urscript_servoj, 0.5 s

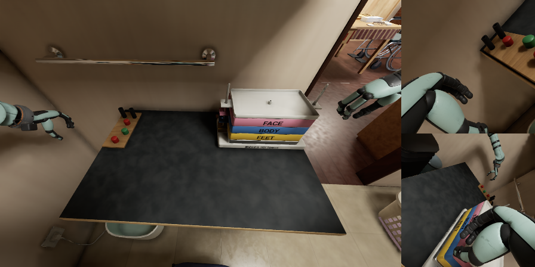R joints 69 85 -28 84 160 -113 -31, 528 -349 225, 11 -1 -99, 0 100 0, 14, tips 13 26 105, 18 53 105, 3 53 105. L joints 49 100 -45 88 110 -47 18, 562 528 82, 0 -1 -100, -100 1 0, 44, tips 12 -11 105, 17 -68 105, 3 -68 105. Torso joints 130. Base. Head 3 32. Camera 227 15 472, 66 4 -75, 5 -100 -1
servoj([1.2055, 1.4763, -0.4894, 1.4644, 2.7971, -1.9686, -0.5417]) # right
rq_move(211) # right
set_thumb([0.013, 0.026, 0.105]) # right
set_index([0.018, 0.053, 0.105]) # right
set_middle([0.003, 0.053, 0.105]) # right
servoj([0.8628, 1.7529, -0.7825, 1.5412, 1.9142, -0.8185, 0.3227]) # left
rq_move(115) # left
set_thumb([0.012, -0.011, 0.105]) # left
set_index([0.017, -0.068, 0.105]) # left
set_middle([0.003, -0.068, 0.105]) # left
set_torso([0.130])
set_base([0.000, 0.000, 0.0000])
set_head([0.0543, 0.5586])

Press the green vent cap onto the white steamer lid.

servoj([1.2078, 1.4779, -0.4891, 1.4728, 2.7956, -1.9655, -0.5347]) # right
rq_move(210) # right
servoj([0.8583, 1.7551, -0.7823, 1.5380, 1.9224, -0.8126, 0.3110]) # left
set_thumb([0.013, -0.011, 0.105]) # left
set_index([0.017, -0.067, 0.105]) # left
set_base([0.036, -0.119, 0.0033])
set_head([0.0545, 0.5566])
